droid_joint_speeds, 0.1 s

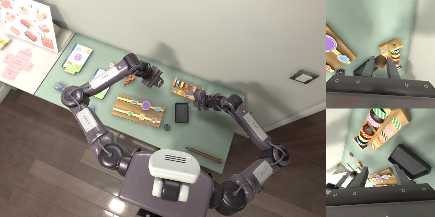R joints 68 40 -73 102 -56 -1 3, 510 16 126, 16 66 -73, -56 -55 -62, 61. L joints 89 60 -87 100 -67 10 17, 540 205 148, 21 -40 -89, 87 -34 36, 28. Torso joints 694. Base. Camera 81 33 1151, 30 10 -95, 33 -94 1

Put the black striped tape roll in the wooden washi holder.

[-0.05, 0.21, -0.17, 0.61, 0.28, -0.37, -0.93, 0.45, -0.14, -0.01, 0.21, 0.03, -0.24, 0.63, 0.96, 0.82, 0.000, 0.000, 0.000, 0.00]
